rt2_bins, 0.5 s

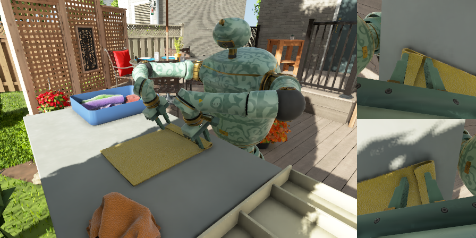R 478 -97 836, -46 4 -89, -88 -13 45, 31. L 456 135 837, -46 0 -89, 89 2 -46, 31. Base. Camera 975 620 1232, -58 -72 -39, -78 62 1

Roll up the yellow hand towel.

0 119 132 142 128 58 124 161 124 124 142 129 59 128 163 128 128 128
